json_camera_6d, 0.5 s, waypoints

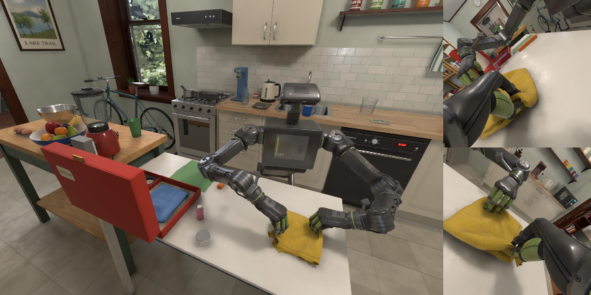R 213 299 742, 20 92 33, 85 0 -52, 0, tips 15 39 125, 21 54 127, 2 54 127, -13 48 122, -28 49 109. L 379 319 802, -34 74 58, 81 54 -22, 2, tips 15 -35 124, 21 -52 126, 6 -52 126, -13 -45 120, -28 -49 109. Base. Camera 1469, 1 -89 -45
{"right": {"position": [0.213, 0.299, 0.742], "rotation": [0.483, -0.389, 0.784, 0.852, 0.002, -0.524], "gripper": 0.000, "thumb": [0.015, 0.039, 0.125], "index": [0.021, 0.054, 0.127], "middle": [0.002, 0.054, 0.127], "ring": [-0.013, 0.048, 0.122], "little": [-0.028, 0.049, 0.109]}, "left": {"position": [0.379, 0.319, 0.802], "rotation": [0.482, -0.394, 0.783, 0.809, 0.543, -0.225], "gripper": 0.002, "thumb": [0.015, -0.035, 0.124], "index": [0.021, -0.052, 0.126], "middle": [0.006, -0.052, 0.126], "ring": [-0.013, -0.045, 0.120], "little": [-0.028, -0.049, 0.109]}, "base": [0.000, 0.000, 0.000]}

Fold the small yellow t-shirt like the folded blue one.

{"right": {"position": [0.228, 0.300, 0.734], "rotation": [0.483, -0.383, 0.787, 0.838, -0.059, -0.543], "gripper": 0.000, "thumb": [0.022, 0.087, 0.096], "index": [0.018, 0.024, 0.111], "middle": [0.005, 0.038, 0.118], "ring": [-0.013, 0.047, 0.122], "little": [-0.028, 0.049, 0.109]}, "left": {"position": [0.379, 0.320, 0.802], "rotation": [0.481, -0.394, 0.783, 0.809, 0.543, -0.224], "gripper": 0.000, "thumb": [0.021, -0.077, 0.099], "index": [0.018, -0.024, 0.111], "middle": [0.005, -0.038, 0.118], "ring": [-0.012, -0.041, 0.118], "little": [-0.028, -0.050, 0.109]}, "base": [0.000, 0.000, 0.000]}
